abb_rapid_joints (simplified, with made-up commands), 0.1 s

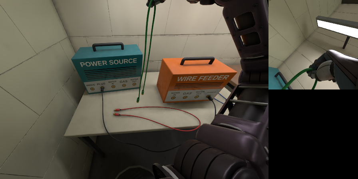R joints 134 78 -80 112 82 -53 31, 458 -272 1366, 76 21 -62, 59 16 79, 0, tips 13 38 104, 20 39 105, 4 37 105, -9 36 47, -18 35 42. Torso joints 633. Base. Head -28 43. Camera 126 -38 1360, 65 -34 -68, -46 -89 0
MoveAbsJ [133.7,78.1,-79.8,112.1,81.7,-53.5,30.8], v10, fine, tool0;
g_MoveTo 0.0;
Set_thumb [12.7,38.1,104.0];
Set_index [20.1,39.4,104.6];
Set_middle [4.0,36.8,104.5];
Set_ring [-8.9,35.7,47.0];
Set_little [-18.5,35.5,42.5];
Set_torso [633.2];
Set_base [0.0,0.0,0.0];
Set_head [-27.6,43.0];

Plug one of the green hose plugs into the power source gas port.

MoveAbsJ [133.7,78.0,-79.9,112.0,81.6,-53.5,30.8], v10, fine, tool0;
Set_thumb [14.2,51.9,98.3];
Set_index [17.0,31.6,101.1];
Set_middle [4.4,31.1,101.1];
Set_ring [-8.6,35.5,47.2];
Set_little [-18.0,35.1,42.8];
Set_base [-0.6,-0.8,0.0];
